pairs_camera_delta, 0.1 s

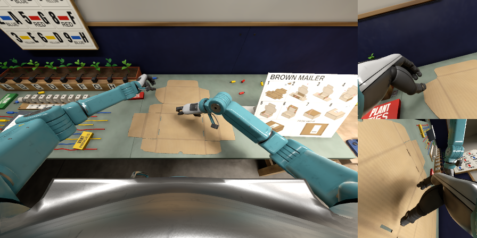R 56 -28 646, 3 16 99, -99 -13 5, 96, tips 17 -9 124, 22 103 125, 4 106 125. L -154 -203 732, 47 13 87, 18 95 -24, 22, tips 16 -28 124, 21 -65 125, 4 -65 125. Base. Head 0 57. Camera 566, 0 -54 -84

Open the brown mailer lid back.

R: position x=-1 y=-49 z=+29 rotation rx=+0.5 ry=+0.2 rz=+0.4 thumb thumb_x=-1 thumb_y=-3 thumb_z=-1 index index_x=+0 index_y=+2 index_z=-1 | L: position x=-6 y=+1 z=+4 rotation rx=-0.7 ry=-10.6 rz=+8.9 grip=+1 thumb thumb_x=+0 thumb_y=+0 thumb_z=+0 index index_x=+0 index_y=+0 index_z=+0 middle middle_x=+0 middle_y=+0 middle_z=+0 | base forward=+0 left=+0 turn_left=+0.0
